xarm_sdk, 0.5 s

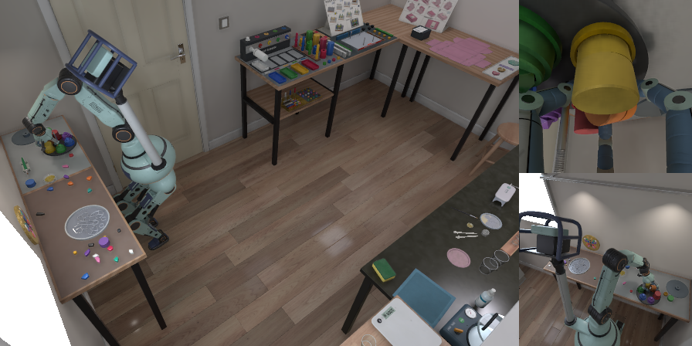R 328 -282 44, -11 -51 -85, 65 -69 32, 57, tips 0 -36 147, 31 18 147, -32 18 146. Base. Camera 294 1712 1411, -42 -56 -71, -80 59 1
arm.set_servo_cartesian([328.0, -282.2, 44.4, 159.4, 24.1, 34.8])
arm.set_gripper_position(339)
arm.move_thumb(0.0, -36.1, 146.7)
arm.move_index(31.1, 18.2, 147.0)
arm.move_middle(-32.1, 18.1, 146.2)
base.move(0.0, 0.0, 0.0)

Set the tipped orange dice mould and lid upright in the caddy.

arm.set_servo_cartesian([328.1, -282.1, 44.5, 159.4, 24.1, 34.7])
arm.set_gripper_position(204)
arm.move_thumb(0.0, -31.9, 146.8)
arm.move_index(27.3, 15.7, 147.1)
arm.move_middle(-27.1, 15.5, 147.0)
base.move(0.1, 0.0, 0.0)
